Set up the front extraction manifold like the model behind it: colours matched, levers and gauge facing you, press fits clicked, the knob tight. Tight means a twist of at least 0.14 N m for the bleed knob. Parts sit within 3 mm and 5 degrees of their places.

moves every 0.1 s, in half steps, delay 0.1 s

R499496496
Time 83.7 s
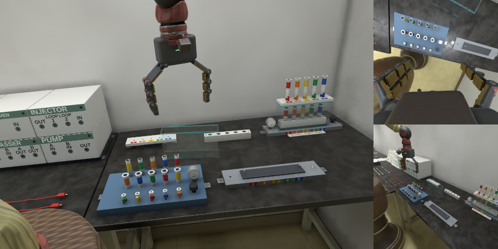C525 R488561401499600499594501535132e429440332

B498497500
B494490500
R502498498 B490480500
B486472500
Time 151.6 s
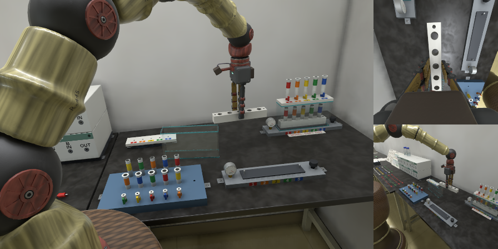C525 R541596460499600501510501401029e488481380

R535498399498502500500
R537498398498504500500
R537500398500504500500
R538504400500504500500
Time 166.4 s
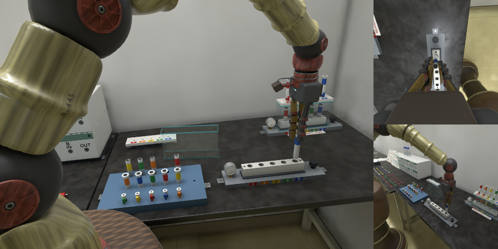C525 R577601422500600501506501400013e506481362

hold
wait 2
R495500497
R493504495
R495504495
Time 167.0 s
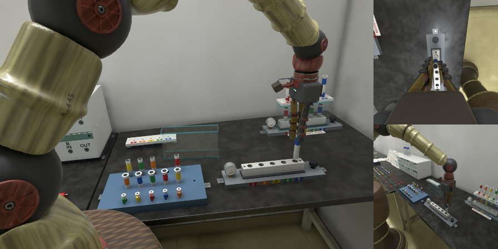C525 R577602422500600501506501400013e506481362

R497500496
R499502496
R500506498
R500508498
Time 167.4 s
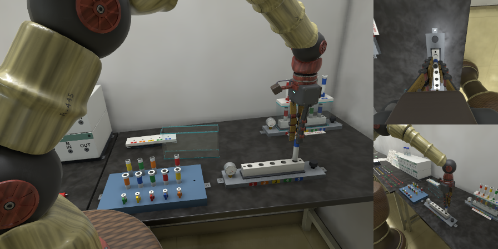C525 R577603422500600501506501400013e506482363

R498506498
R497502496
R497498496
hold
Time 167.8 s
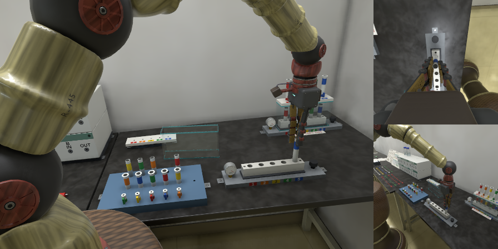C525 R577605422500600501506501400013e507482363

hold
R500504498
R498514498
R497522496
R497522496
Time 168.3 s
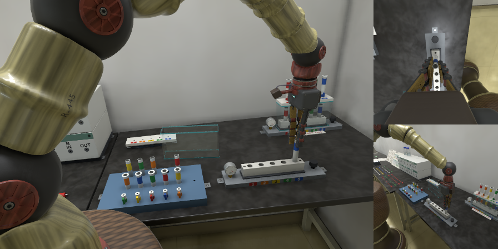C525 R577607422500600501506501400013e507484363

R500516498
R500510498500500500512
hold
hold
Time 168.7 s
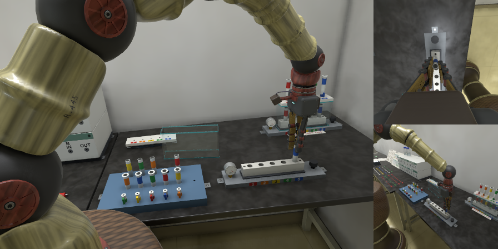C525 R577611422499600501506501400013e508486364

hold
hold
hold
hold
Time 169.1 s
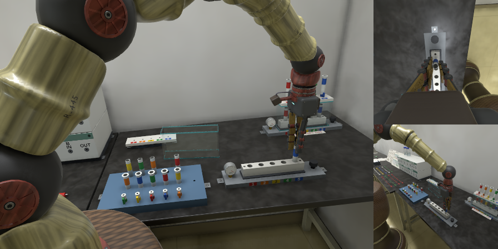C525 R577611422500600501506501400024e508486364

hold
hold
hold
R497480496
R497462496
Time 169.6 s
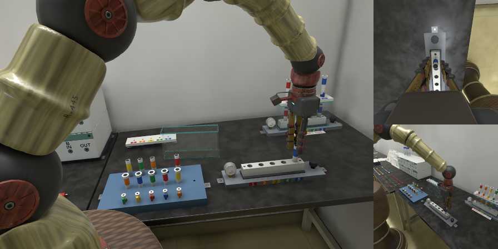C525 R577610422499600501506501400026e508485364

R491446497
R479444497
R453458500
R427480500500500500504
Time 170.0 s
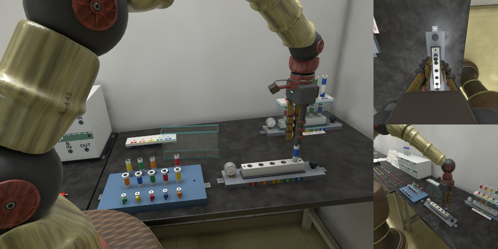C525 R572600422500600501506501400026e503477362

R405494502
R395496504
R391500502
R391500502
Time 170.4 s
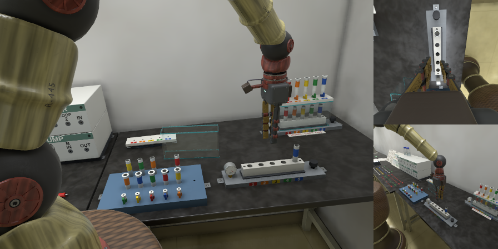C525 R550600423501600501506501400029e491468361

R391500502
R389500503
R389498503
R389498503
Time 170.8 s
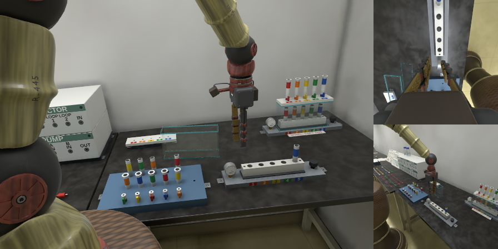C525 R526601424501600501506501400030e478462360

R391500502
R391500502
R391498502
R389500503
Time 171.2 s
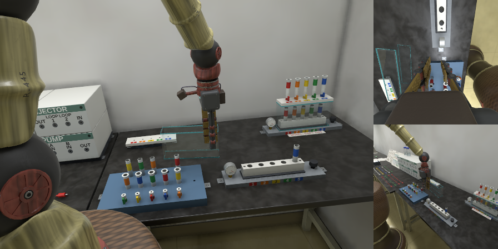C525 R503601424501600501506501400030e466457359

R389500503
R389500505
R391500502
R391500502
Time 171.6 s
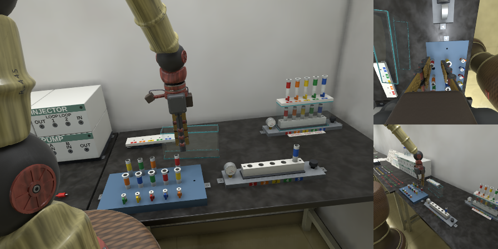C525 R479602425501600500506500400030e455455358

R391498504
R393498504
R403498502
R417500502
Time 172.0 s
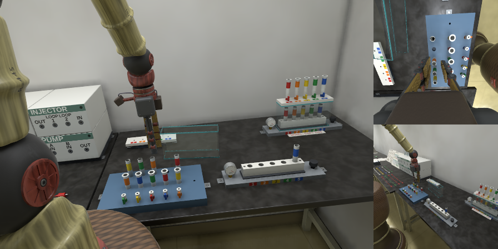C525 R456603426501600500506500400030e445453358

R440508502
R462518500
R482522499
R496518501
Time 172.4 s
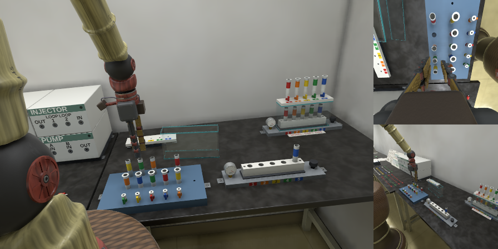C525 R447606426501600500506500400030e441455360

R502508500
R502500498
hold
hold
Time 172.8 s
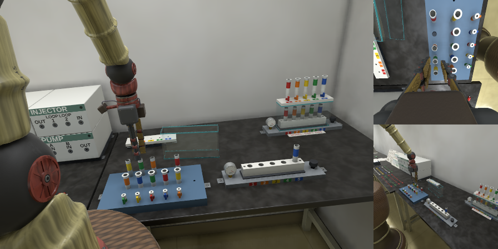C525 R447608426500600500506500400030e442456361

hold
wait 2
R500508500
R500518502
R500528500
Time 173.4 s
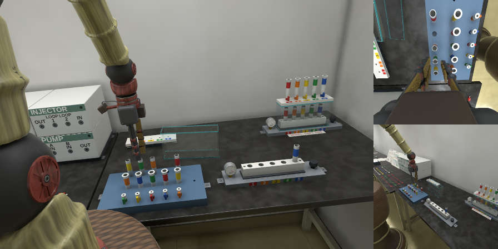C525 R447609427500600500506500400030e442457363

R500530498
R499526496
R500514498
hold
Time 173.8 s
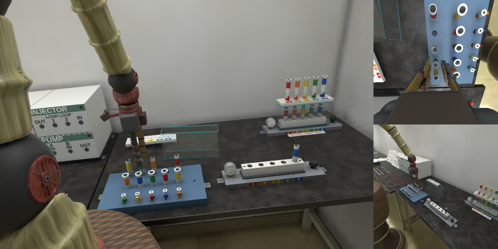C525 R447616427500600500506500400030e442460367

R500498498
R500496498500500502477
hold
hold
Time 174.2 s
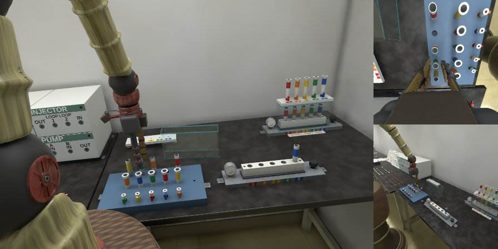C525 R447616427499600500506500400030e443460367

hold
hold
hold
hold
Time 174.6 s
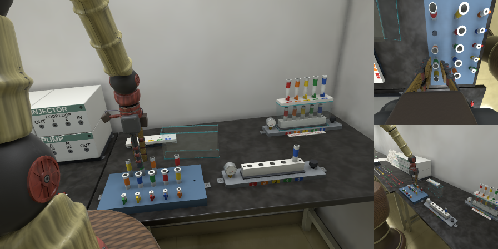C525 R447616427499600500506500400017e443460367

hold
hold
hold
hold
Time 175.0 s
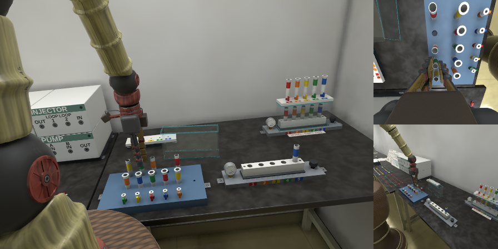C525 R447616427499600500506500400014e443460367

hold
R500482498
R500460498
R500430498
R499406496
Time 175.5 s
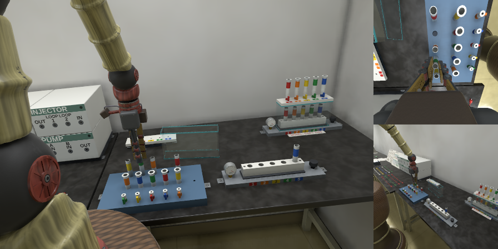C525 R447609427499600501506501400014e442456362

R509396494
R524400496
R548420496
R572446494
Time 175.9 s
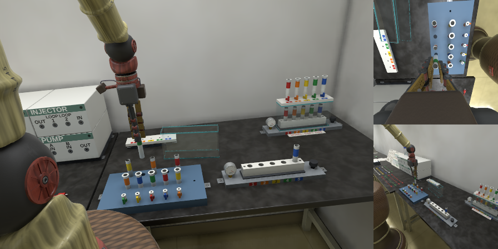C525 R452588426499600501506501400013e443447349

R594476494
R607496494
R610506493
R610508491499500496500
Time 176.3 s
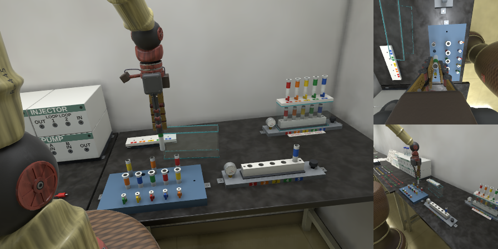C525 R474586426498600500506501400013e451448350

R608510492
R608508490
R608508490
R608510492
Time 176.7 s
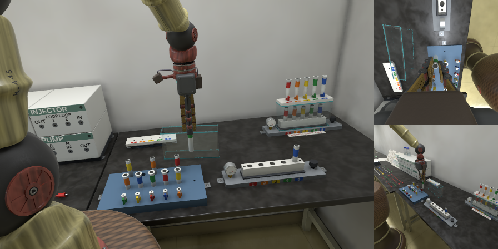C525 R497589425499600500506500400013e462451353

R608510492
R608510492
R608510492
R610510491
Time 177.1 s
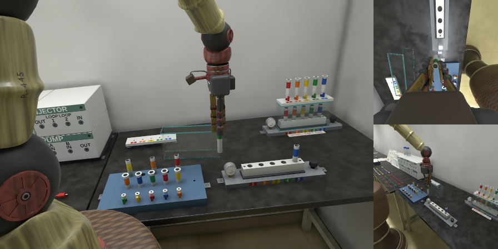C525 R521592424499600500506500400013e474457356

R610508491
R608508490
R608508492
R606510492
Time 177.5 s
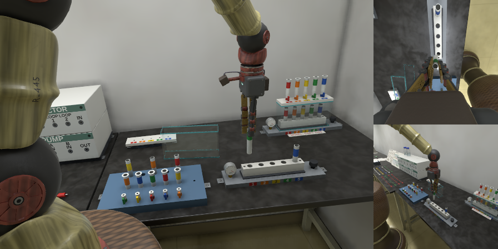C525 R545594423499600500506500400013e487464359

R600510493
R590508493
R570510492
R548514494
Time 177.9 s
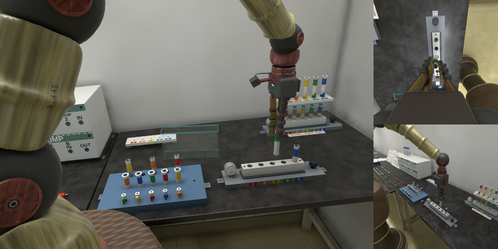C525 R564597422499600500506500400013e498473361

R526516496
R508514499
R500508498
hold
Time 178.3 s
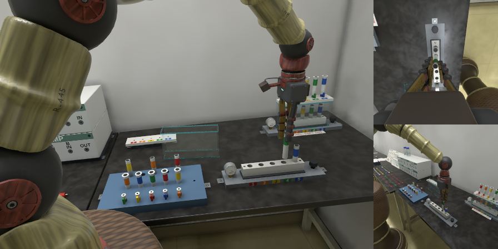C525 R568600422500600500506500400013e501476362

hold
hold
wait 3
R495498497
R495500497502500500500
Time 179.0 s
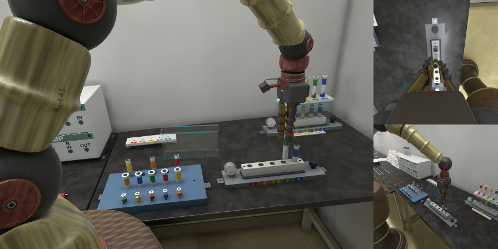C525 R568601422500600500506500400013e501476362

R495502497
R495500495
R497500496
hold
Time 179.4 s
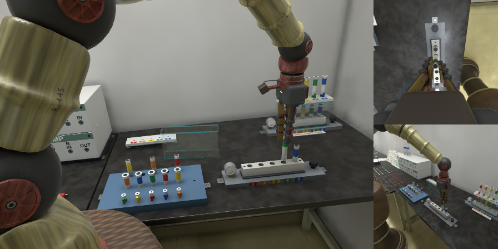C525 R567602421500600501506501400013e500476361

R500502498
R500504498
R497506496
R499506496
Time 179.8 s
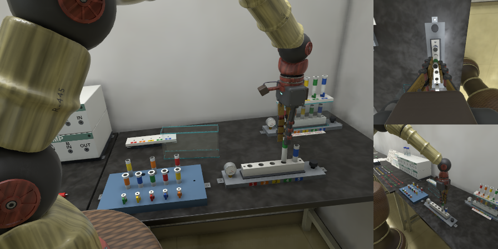C525 R567603422500600501506501400013e501476362

R500506498
R500504498
R498502498
R497500496502500500500
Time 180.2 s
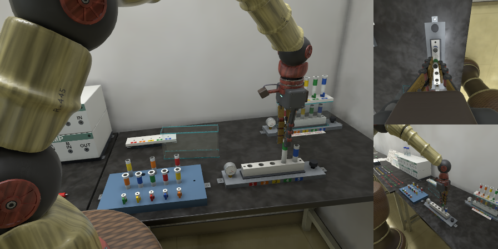C525 R567605422500600501506501400013e501477362

hold
hold
hold
hold
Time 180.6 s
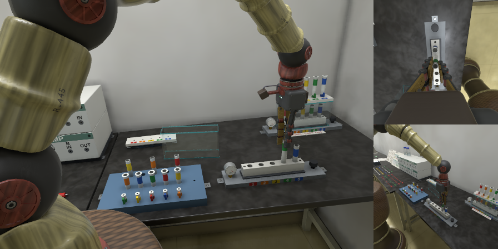C525 R567605421500600502506502400013e501477362

R500510498
R500524498
R498528498
R498520498500500500512
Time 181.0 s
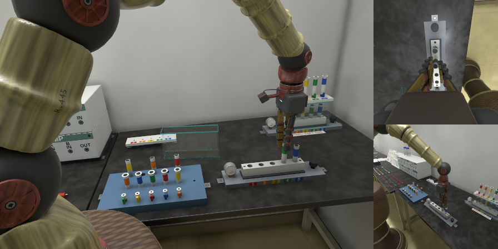C525 R567610422499600502506502400013e503480363

R497508496
hold
hold
hold
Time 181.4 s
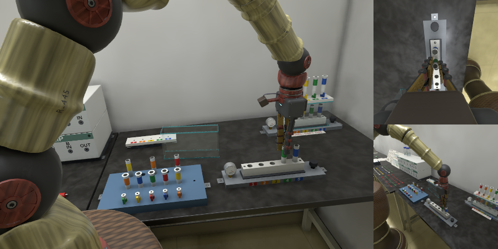C525 R567611421499600501506502400020e503480363

hold
hold
hold
R500480498
R498462498
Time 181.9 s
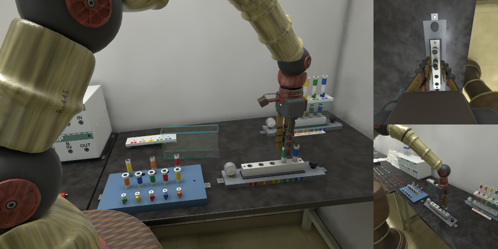C525 R567611421499600501506501400026e503480363

R491446497
R479444497
R453458500
R427478500500500500504
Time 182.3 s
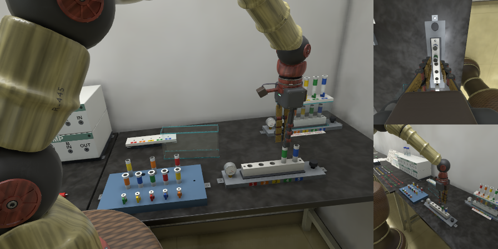C525 R564601422500600502506502400026e497473361

R405494502
R393498504
R389500503
R391498502
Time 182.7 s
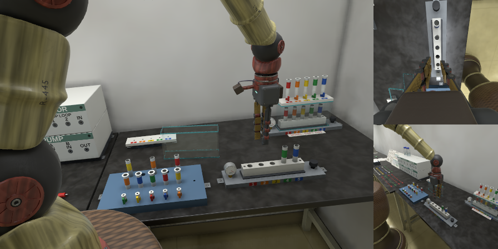C525 R543600422500600502506502400030e485465360

R391498500498500502500
R391500502
R389500503
R389500503
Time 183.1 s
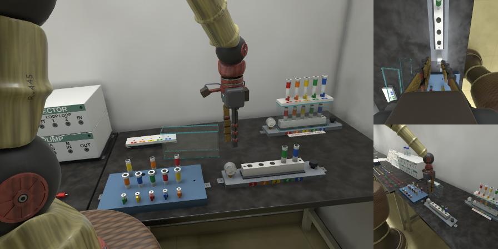C525 R520601423500600501506501400030e473459359

R389498503
R389500503
R389498503
R389498503
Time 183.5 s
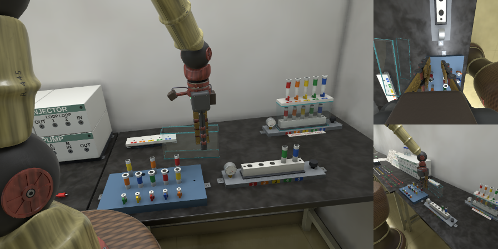C525 R496601424501600501506501400030e461456358

R389500503
R389500503
R391498504
R391500504
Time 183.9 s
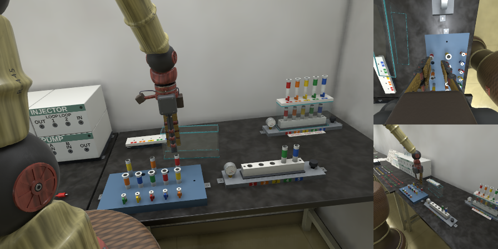C525 R472602425501600501506501400030e451454357

R389500503
R391500502
R403498502
R417500502
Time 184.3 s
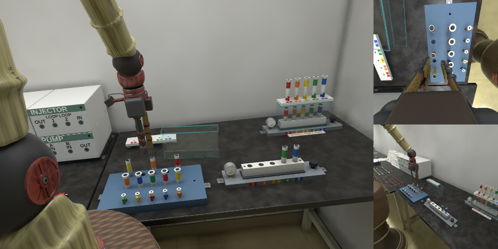C525 R448602425501600501506501400030e441453357

R439510500
R462518500
R482520501
R494518501
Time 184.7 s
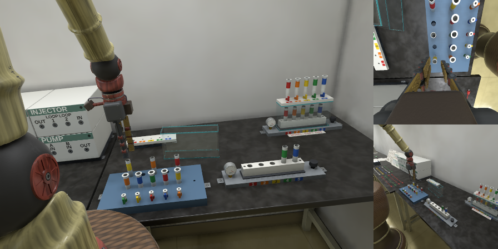C525 R437605426501600501506501400030e437455359

hold
R502500498
hold
hold
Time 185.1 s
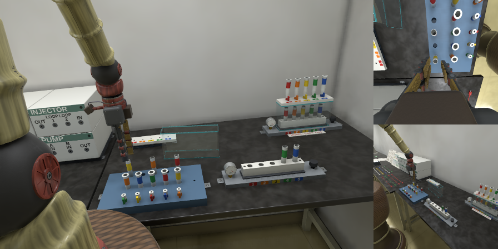C525 R437608426500600501506501400030e437455360

hold
hold
hold
R500508500498500500500
R500520502
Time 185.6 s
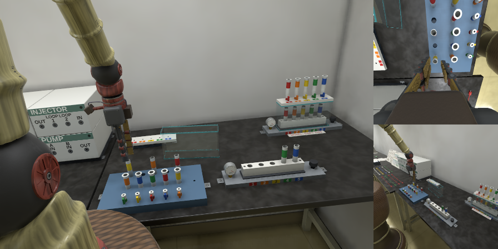C525 R436608426500600500506500400030e437456361

R500530502
R502532500
R501526496
R500514498
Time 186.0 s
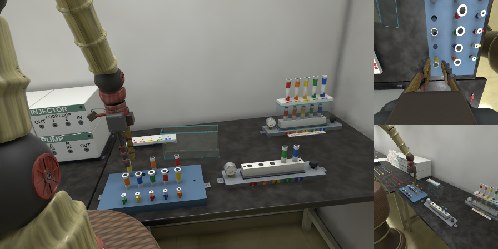C525 R437615426500600499506499400030e437460366

hold
R500498498
R499498496500498500477
hold
hold
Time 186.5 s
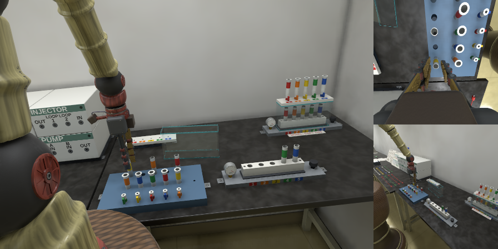C525 R437616426500600500507500400030e437460367

hold
hold
hold
hold
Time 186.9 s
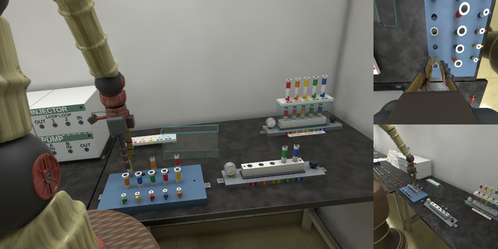C525 R437616426500600500507500400015e437460367

hold
hold
hold
hold
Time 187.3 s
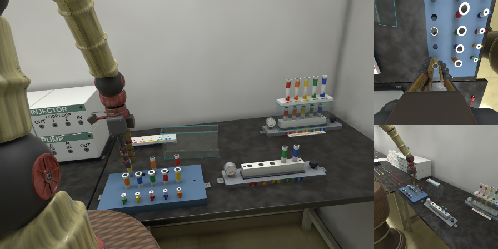C525 R437616426500600500507500400014e437460367

hold
R500480498
R500460498
R502428498
R503408495
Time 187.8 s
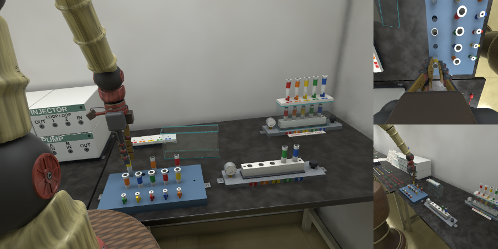C525 R437608426500600500507500400014e437456361

R515398495
R534404496
R562428495
R586454493
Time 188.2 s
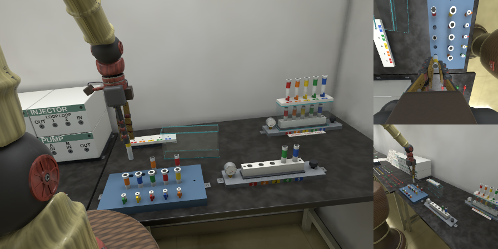C525 R444589426500600500507500400014e440448349

R604480492
R610496491500500498500
R612504491
R612504491
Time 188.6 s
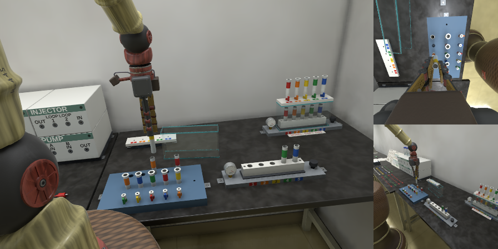C525 R466587425499600500507500400014e448448349

R612504491
R610504489
R610502489
R610502489
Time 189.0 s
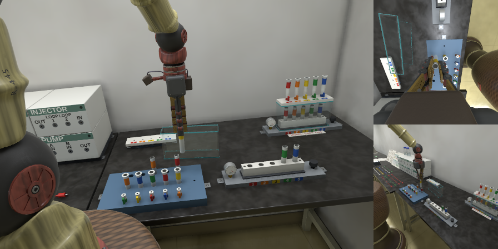C525 R490589424499600500507500400014e458450351

R610502491
R610504491
R610504491502500498500
R610504489
